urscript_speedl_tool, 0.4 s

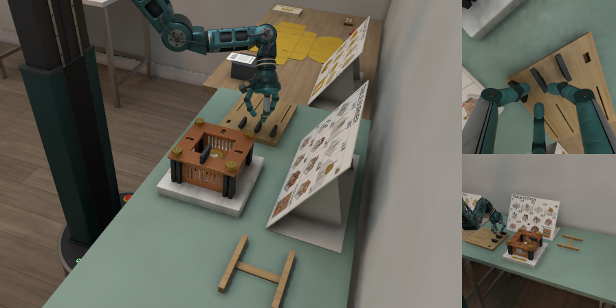R 137 682 1080, 0 100 0, -13 0 99, 33, tips 0 -25 152, 21 12 153, -22 13 153. Base. Camera 768, 3 62 78, 100 -5 0

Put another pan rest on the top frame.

speedl(in_tool([-0.002, 0.000, 0.023, 0.00, 0.00, 0.00]), a=5)
rq_move(198)
set_thumb([0.000, 0.000, 0.000])
set_index([0.000, 0.000, 0.000])
set_middle([0.000, 0.000, 0.000])
set_base([0.000, 0.000, 0.000])
